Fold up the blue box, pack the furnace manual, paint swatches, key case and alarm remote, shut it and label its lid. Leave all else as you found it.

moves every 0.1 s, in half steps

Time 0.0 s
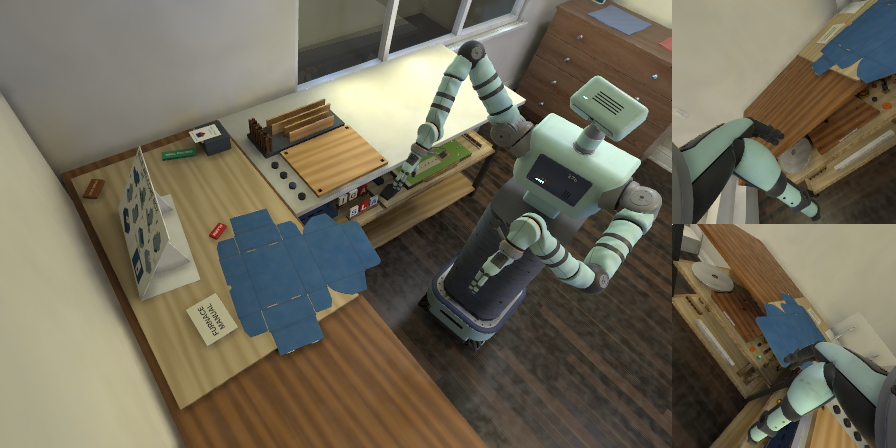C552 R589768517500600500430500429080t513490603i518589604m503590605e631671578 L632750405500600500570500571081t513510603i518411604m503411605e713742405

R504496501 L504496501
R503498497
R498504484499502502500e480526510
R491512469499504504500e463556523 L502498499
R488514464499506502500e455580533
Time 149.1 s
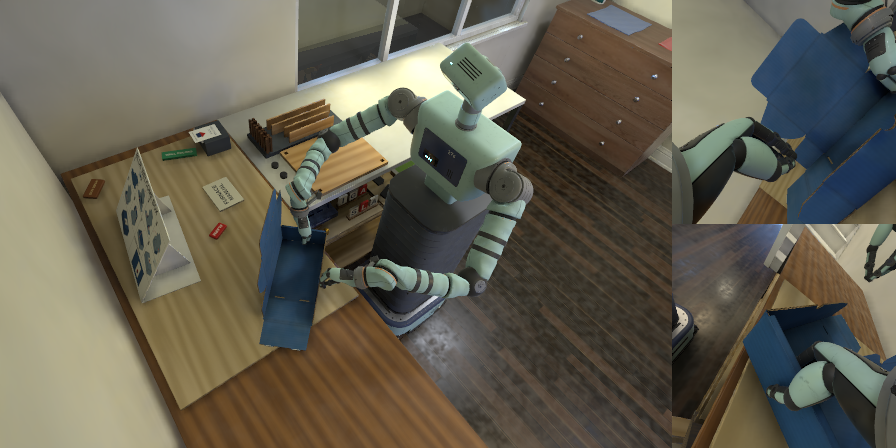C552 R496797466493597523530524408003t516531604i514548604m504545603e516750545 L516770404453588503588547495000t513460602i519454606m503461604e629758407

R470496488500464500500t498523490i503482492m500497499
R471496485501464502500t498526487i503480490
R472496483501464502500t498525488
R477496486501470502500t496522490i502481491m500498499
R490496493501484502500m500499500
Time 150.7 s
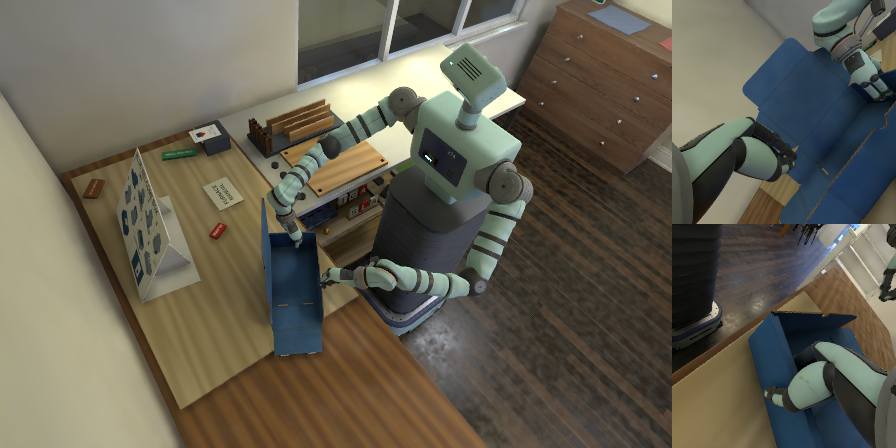C552 R487797461485597519559524423012t518526604i516553605m504549603e516744531 L516770404453588503588547495000t513461602i519454606m503461604e629758407

Rt495495500i501504500m500507502
Rt497498500i501500500m500504501
R502478501t498498500i501501500m500504500 Li500502499
R502442501m500503500
R501414502
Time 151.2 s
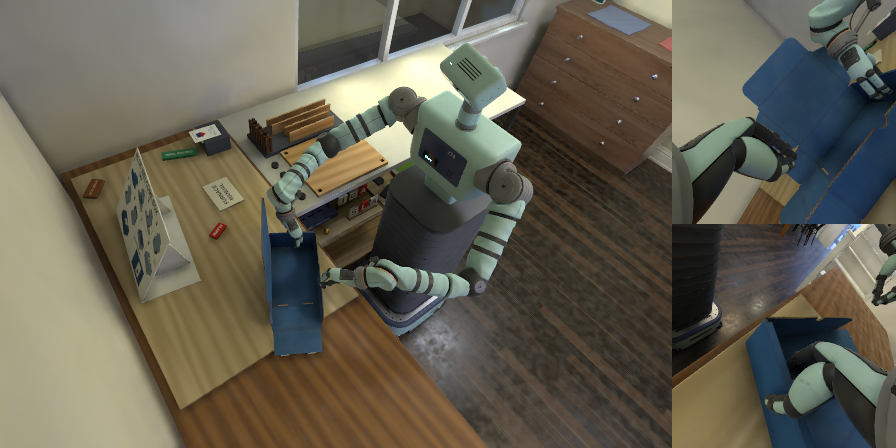C552 R487793461485597519559524423024t513521604i517558605m504557605e514742533 L516770404453588503588547495000t513460602i519454606m503461604e629758407

R502404501
R502422501
R501460502
hold
hold
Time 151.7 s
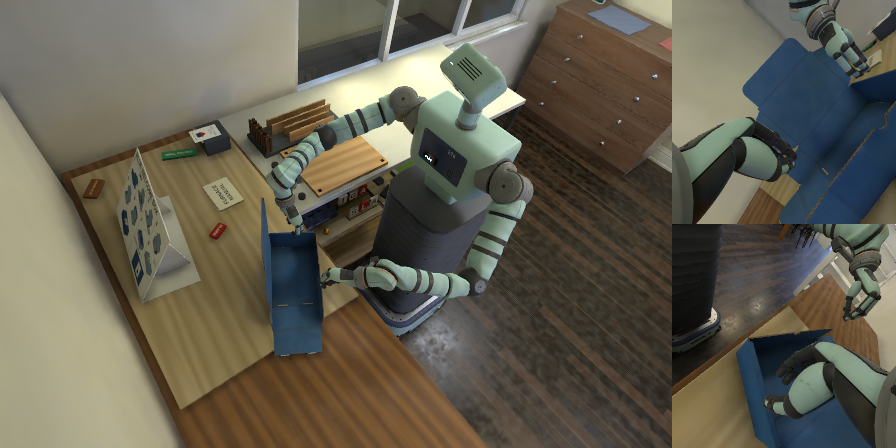C552 R487776461485597519559524423026t513520604i518559605m504558605e511736534 L516770404453588503588547495000t513460602i519454605m503461604e629758407

hold
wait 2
R504496501
hold
hold
R526496490496526501500
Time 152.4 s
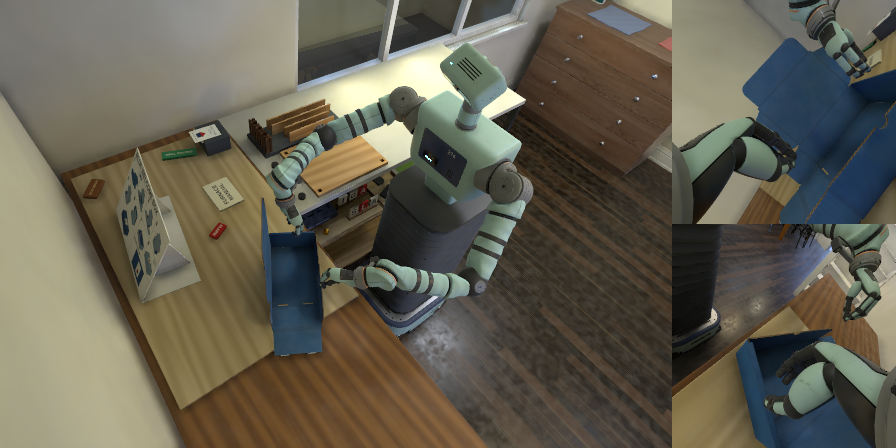C552 R488776461485597519559524423026t513520604i518559605m504558605e511736534 L516770404453588503588547495000t513460602i519454605m503461604e629758407

R548494480491552505500
R556492478489558505500
R558494477487558504500e508528521
R557494475487560504500e512528511
R557494475488560503500e511522501
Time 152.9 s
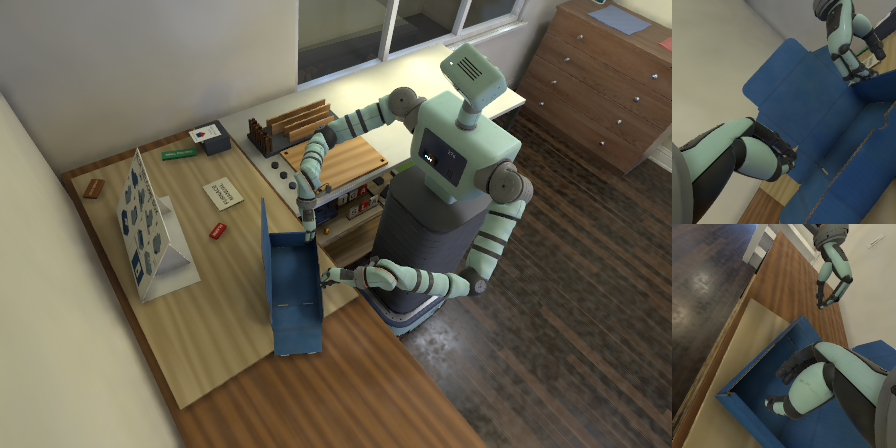C552 R502775455490598516510516402026t513520604i518559605m504558605e512742541 L517770404453588503588547495000t513460602i519454605m503461604e629758407

R556494476488558503500e512520492
R556494476488558503500
R558494477489560505500
R558494477489560505500
R557494475488560503500
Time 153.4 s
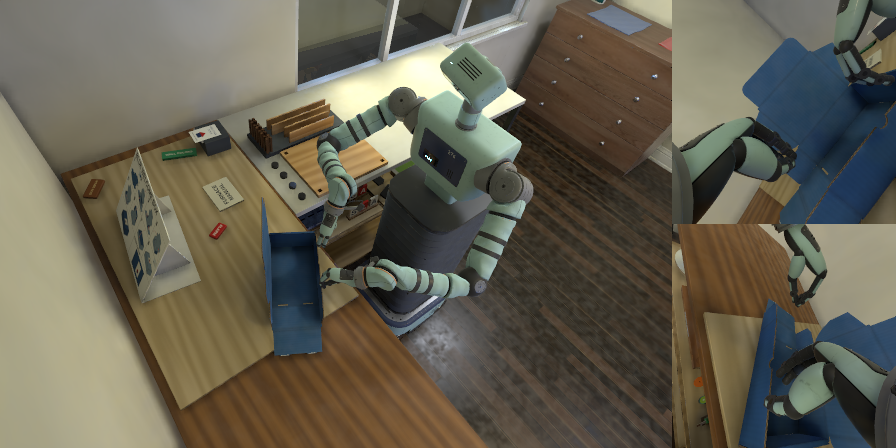C552 R518774448493599509454505411026t513520604i518559605m504558605e516747535 L516770404453588503588547495000t513460602i519454605m503461604e629758407

R556494476488560503500
R558494477489560505500
R558494477489560505500e568538431
R558494477489560505500e575534429
R558494477489560505500e582528429
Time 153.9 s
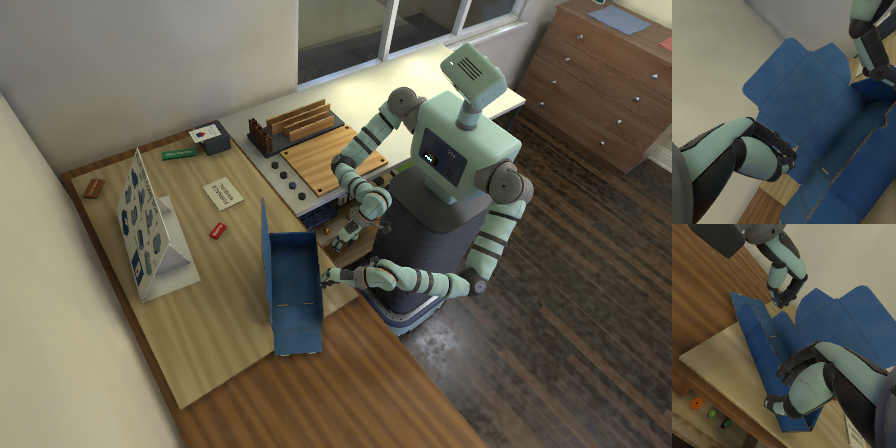C552 R531773441493600502416496446026t513520604i518559605m504558605e532756518 L516770404453588503588547495000t513460602i519454605m503461604e629758407

R557496475489558505500e618540431
R554496476491554505500e641542439
R537498490495534504500
R515500500499512502500
hold
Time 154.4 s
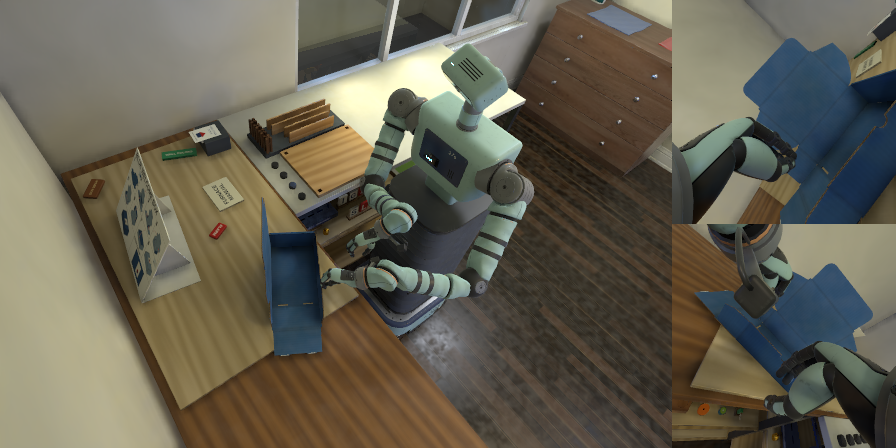C552 R544772435490599498401489487026t513520604i518559605m504558605e557764506 L517770404453588503588547495000t513460602i519454605m503461604e629758406

hold
hold
hold
hold
R501498504
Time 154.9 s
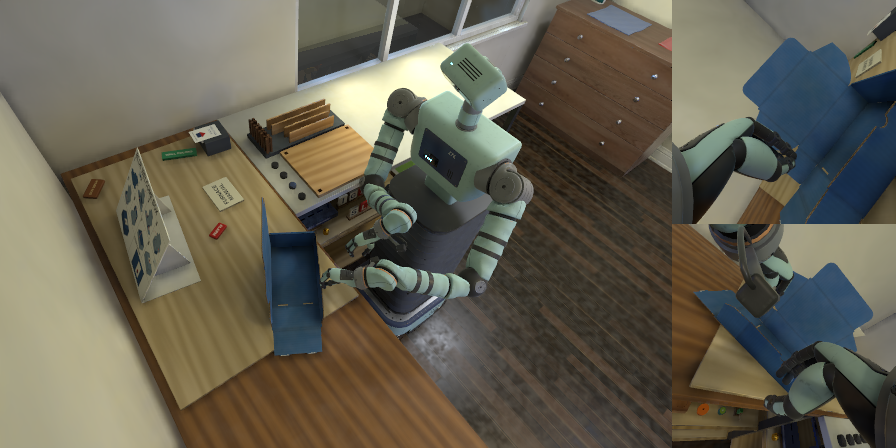C552 R543773436490599498401490487026t513520604i518559605m504558605e557764506 L517770404453588503588547495000t513460602i519454605m503461604e629758406

hold
hold
hold
B501499500
B508495500
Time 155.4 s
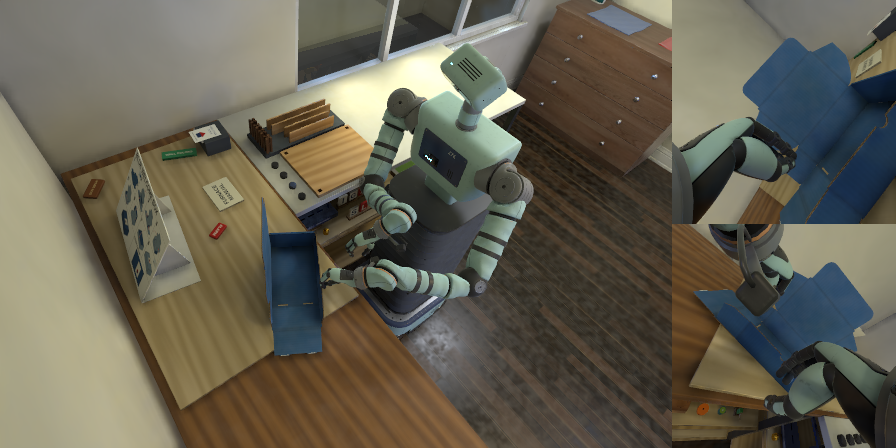C552 R543773436490599498401490487026t513520604i518559605m504558605e556764506 L516770404453588503588547495000t513460602i519454605m503461604e628758407

B520488499
B532480499
B540475499
B542474499
B539476499
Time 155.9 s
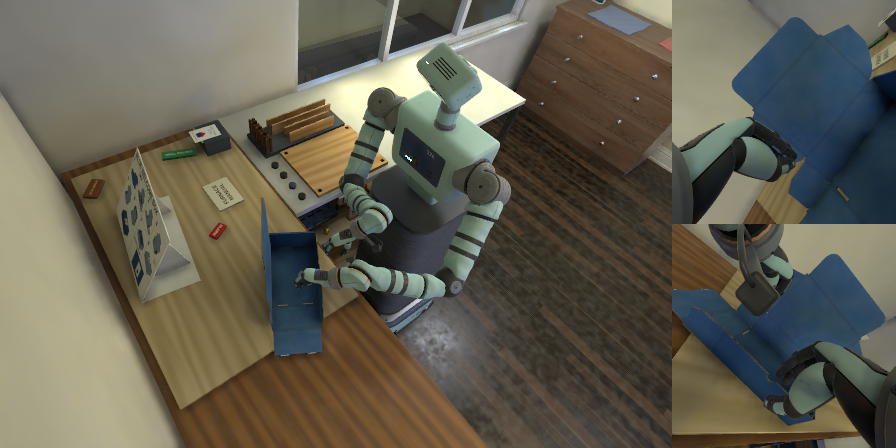C552 R525773434490599498401490487026t513520604i518559605m504558605e535764504 L498770403453588503588547494000t513460602i519454605m503461604e607758405

B530482499
B517490499
hold
hold
hold
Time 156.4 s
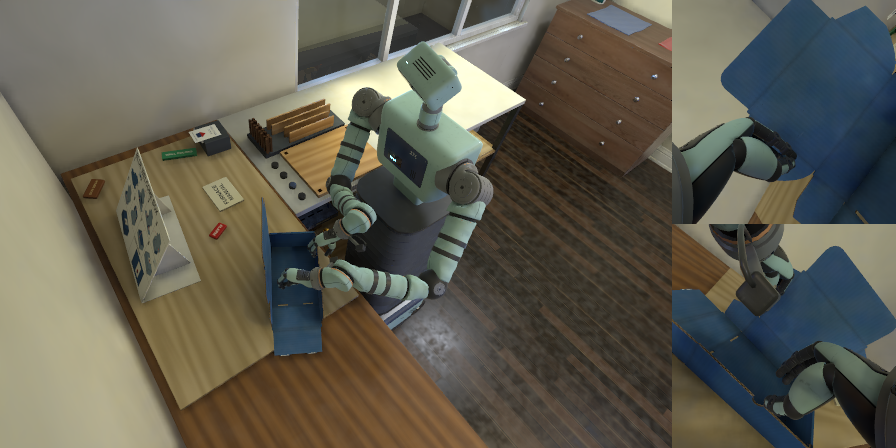C552 R513773433490599498401490487026t513520604i518559605m504558605e527764503 L486769402453588503588547494000t513460602i519454605m503461604e598759403

hold
hold
hold
hold
hold
